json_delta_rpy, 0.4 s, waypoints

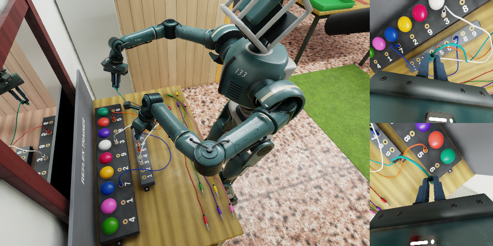R 596 -326 201, 24 24 -94, 88 -46 11, 11. L 531 32 201, 37 -9 -93, -67 -72 -19, 12. Base. Camera 511 611 930, -20 -61 -76, -96 29 2

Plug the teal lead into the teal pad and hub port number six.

{"right": {"position": {"x": 46.7, "y": 9.6, "z": -45.4}, "rotation": {"roll": 14.1, "pitch": -4.2, "yaw": -5.0}, "grip": 0.00}, "left": {"position": {"x": 22.5, "y": -54.4, "z": -40.2}, "rotation": {"roll": -13.4, "pitch": -7.1, "yaw": 8.8}, "grip": 0.00}, "base": {"forward": -0.2, "left": 0.1, "turn_left": 0.0}}
